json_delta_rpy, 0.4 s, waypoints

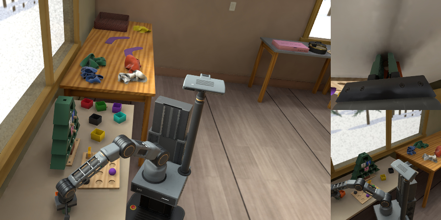R 547 -303 19, -13 -15 -98, 74 -67 1, 15. Base. Camera 1379 351 1261, -83 -22 -51, -32 94 13

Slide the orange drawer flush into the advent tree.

{"arm": {"position": {"x": -13.4, "y": -1.0, "z": 50.5}, "rotation": {"roll": -0.8, "pitch": 0.9, "yaw": 8.5}, "grip": 0.00}, "base": {"forward": 0.1, "left": 0.0, "turn_left": 0.0}}
